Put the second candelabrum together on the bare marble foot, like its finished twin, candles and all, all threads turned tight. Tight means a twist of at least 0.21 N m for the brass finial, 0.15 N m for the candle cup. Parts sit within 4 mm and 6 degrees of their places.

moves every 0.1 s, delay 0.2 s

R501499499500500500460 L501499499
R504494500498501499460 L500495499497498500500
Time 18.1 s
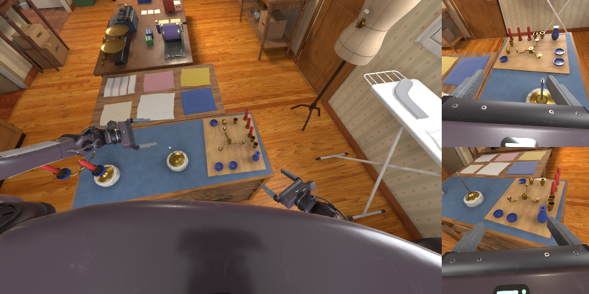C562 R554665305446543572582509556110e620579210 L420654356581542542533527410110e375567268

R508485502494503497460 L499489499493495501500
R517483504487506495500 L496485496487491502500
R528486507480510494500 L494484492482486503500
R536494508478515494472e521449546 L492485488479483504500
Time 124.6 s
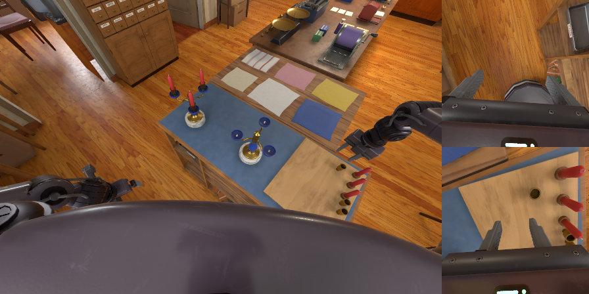C562 R638661328499600505558505418048e626558258 L404658288484595526586501551110e369538235

R517531494498509499500
R508524496
R501516498
R500507499
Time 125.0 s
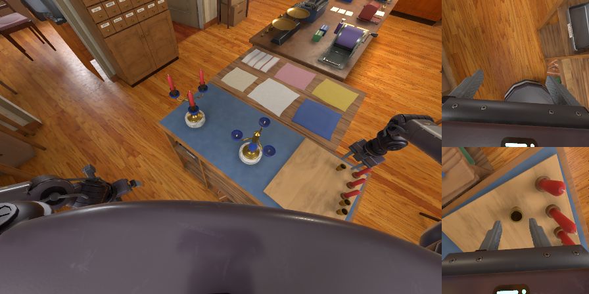C562 R650676325500600500541500409048e620567268 L404658288484595526586501551110e369538235

R499501499
hold
hold
hold
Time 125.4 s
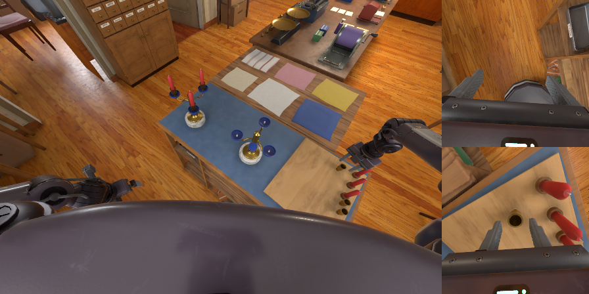C562 R650679325500600500541500409048e618569270 L404658288484595526586501551110e369538235

hold
hold
R499499499
hold
R499499499
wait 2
R499506499
R499513499
R499515499
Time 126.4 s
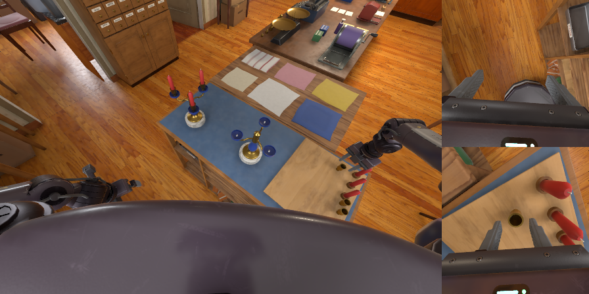C562 R650679325500600500541500409048e618569269 L404658288484595526586501551110e369538235

R500513499500501500500
R500511498
R499509498500500500477
R499506498
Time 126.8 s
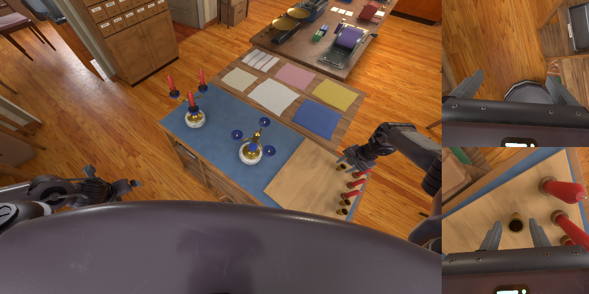C562 R650685325500600500541500409048e615574273 L404658288484595526586501551110e369538235

R499503499
hold
hold
hold
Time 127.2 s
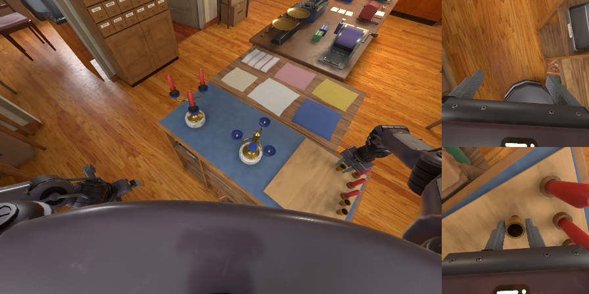C562 R650689324500600500541500409030e612577275 L404658288484595526586501551110e369538235

R499500499501500500493
R499500499501500500504
hold
hold
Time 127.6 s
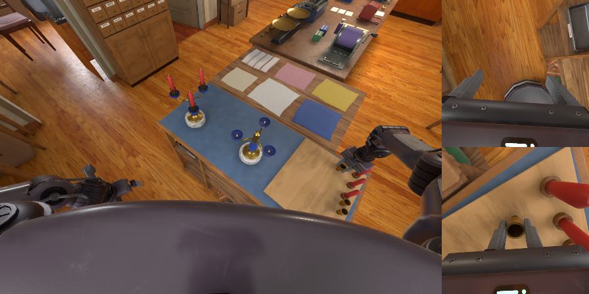C562 R650689325500600500541500409029e612577275 L404658288484595526586501551110e369538235

R499491500
R498482502500498500500
R496473511500492500500
R490469523500484500500
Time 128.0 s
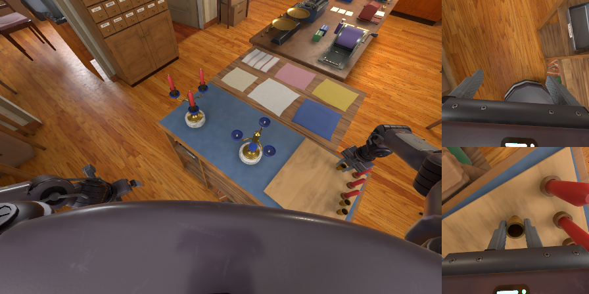C562 R650687325500600501541500409029e613576273 L404658288484595526586501551110e369538235

R482467535499476500500
R474467543499471500500
R467469546500469500500
R461472543500469500500
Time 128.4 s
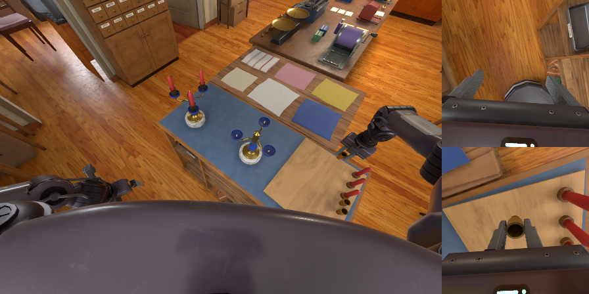C561 R644673337500600500565500424029e613569278 L404658288484595526586501551110e369538235

R455476540501470499500
R450478536501471499500
R446480532502473500500
R443480529502474500500
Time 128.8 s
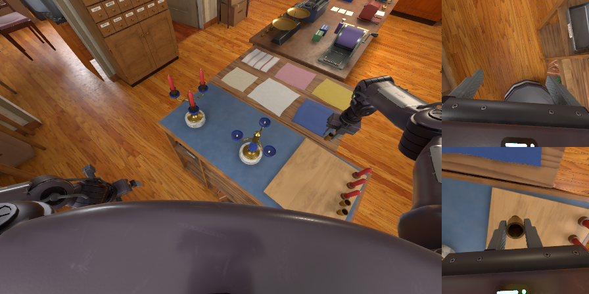C562 R629663354500600500590500457029e603563290 L404658288484595526586501551110e369538234

R442480524503475499500
R441478521504475498500e488481511
R441474517504476498500e488479509
R441471514505476498500e490478507
